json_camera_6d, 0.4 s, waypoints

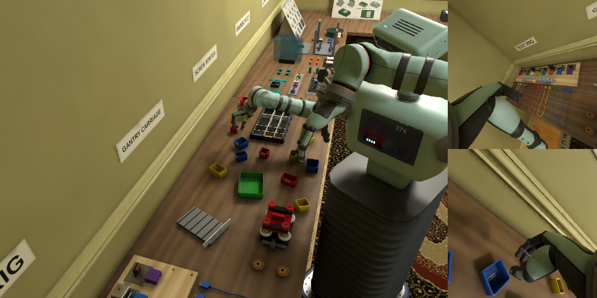R 70 -101 1610, 5 81 58, -83 -28 47, 16, tips 13 25 105, 20 54 105, 5 53 106. L 202 -3 784, 5 81 59, 75 -42 51, 81, tips 13 10 103, 18 -89 104, 3 -90 105. Base. Camera 985, -4 -80 -59
{"right": {"position": [0.070, -0.101, 1.610], "rotation": [-0.549, 0.511, -0.662, -0.834, -0.284, 0.472], "gripper": 0.016, "thumb": [0.013, 0.025, 0.105], "index": [0.020, 0.054, 0.105], "middle": [0.005, 0.053, 0.106]}, "left": {"position": [0.202, -0.003, 0.784], "rotation": [-0.654, -0.420, 0.629, 0.755, -0.418, 0.505], "gripper": 0.081, "thumb": [0.013, 0.010, 0.103], "index": [0.018, -0.089, 0.104], "middle": [0.003, -0.090, 0.105]}, "base": [0.000, 0.000, 0.000]}

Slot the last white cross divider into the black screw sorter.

{"right": {"position": [0.021, -0.047, 1.530], "rotation": [-0.001, 0.578, -0.816, -0.999, 0.040, 0.029], "gripper": 0.017, "thumb": [0.013, 0.024, 0.104], "index": [0.020, 0.054, 0.105], "middle": [0.006, 0.053, 0.106]}, "left": {"position": [0.202, -0.002, 0.783], "rotation": [-0.653, -0.424, 0.627, 0.755, -0.417, 0.505], "gripper": 0.081, "thumb": [0.013, 0.010, 0.103], "index": [0.018, -0.089, 0.104], "middle": [0.003, -0.090, 0.105]}, "base": [0.000, 0.000, 0.000]}
